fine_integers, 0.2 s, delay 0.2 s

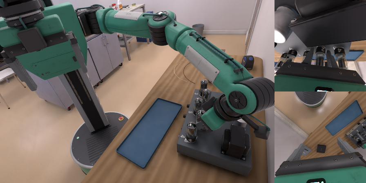R 575 57 354, 0 0 -100, 0 100 0, 110. L 693 398 82, -49 -11 -86, 22 -98 1, 42. Camera 942 134 506, -77 22 -60, 39 90 -18
57504,5656,35361,-10,-31402,21,11000,69262,39838,8200,29541,3190,-8041,4159

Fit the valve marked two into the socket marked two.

57529,5667,35293,-18,-31401,12,11000,69326,39843,9659,29531,3193,-8048,4159
